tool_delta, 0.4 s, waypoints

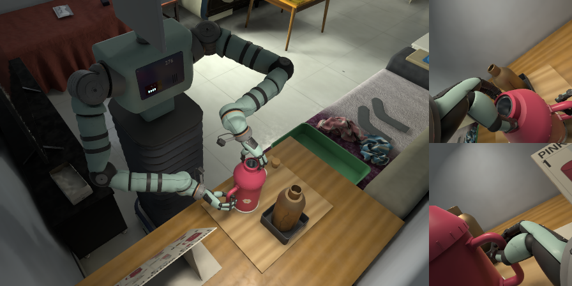R 90 992 589, 93 26 26, 27 0 -96, 6, tips 13 30 105, 18 48 105, 3 48 105. L 150 854 652, 0 100 1, -87 0 49, 48, tips 14 -8 105, 18 -69 105, 3 -68 105. Base. Camera 1924, 1 75 66, 100 -2 0

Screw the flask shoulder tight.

R500500501500500500499t500501500m500499500 L499500502500500587485t501469493i499521496m501511497 B500500500
